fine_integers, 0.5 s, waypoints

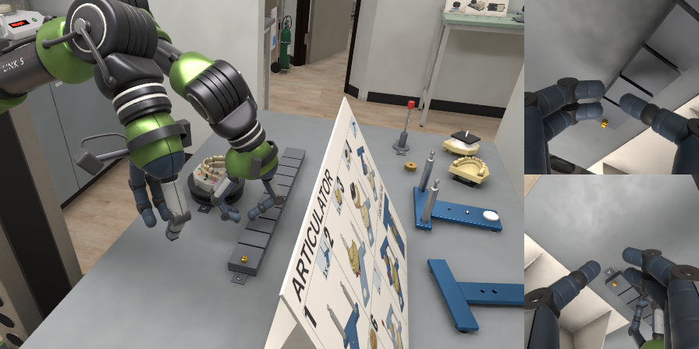R 529 -247 167, 0 -1 -100, -82 58 -1, 22, tips 0 -20 145, 12 19 147, -12 19 147. L 579 -77 50, -7 -20 -98, 89 44 -15, 13, tips 0 16 130, 12 -15 131, -12 -15 130. Base. Camera 757 -593 500, -23 81 -54, 96 28 2
52881,-24731,16741,14463,-27847,127,2227,0,-2009,14524,1151,1923,14673,-1151,1933,14683,57890,-7712,5007,16178,26283,-3208,1344,0,1580,12968,1152,-1474,13102,-1151,-1475,13024,0,0,0

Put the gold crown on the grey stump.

53209,-25719,16328,14458,-27863,-72,2228,0,-1982,14526,1152,1855,14671,-1152,1887,14681,58236,-8630,4752,16234,26371,-3098,1356,0,1572,12973,1151,-1462,13109,-1152,-1496,13033,2749,-6488,3
